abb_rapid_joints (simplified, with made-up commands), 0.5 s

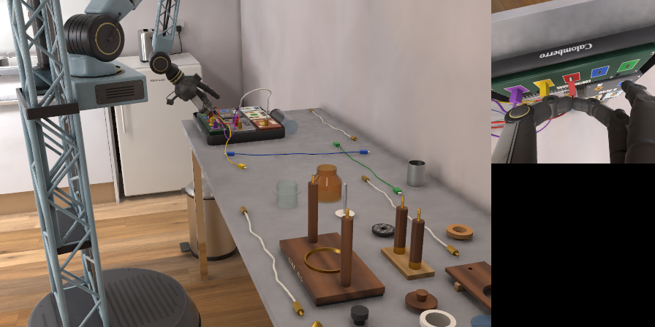R joints -27 46 20 138 -125 55 99, 527 268 91, 66 -9 -74, 36 91 21, 0, tips 0 -12 158, 30 94 176, 0 6 161, -30 95 176. Torso joints 570. Base. Camera -250 -1659 599, 41 85 -33, 90 -44 -3
MoveAbsJ [-27.0,46.5,20.0,137.6,-124.7,54.7,98.9], v10, fine, tool0;
g_MoveTo 0.0;
Set_thumb [0.0,-11.8,158.4];
Set_index [30.3,94.5,176.1];
Set_middle [0.0,6.2,160.5];
Set_ring [-30.3,94.6,176.1];
Set_torso [570.3];
Set_base [0.0,0.0,0.0];

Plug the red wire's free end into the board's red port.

MoveAbsJ [-24.5,43.5,20.4,135.7,-119.9,43.3,89.9], v30, fine, tool0;
Set_thumb [0.0,-4.1,154.1];
Set_index [30.3,94.1,175.9];
Set_middle [0.0,-5.9,153.3];
Set_base [0.1,0.0,0.0];
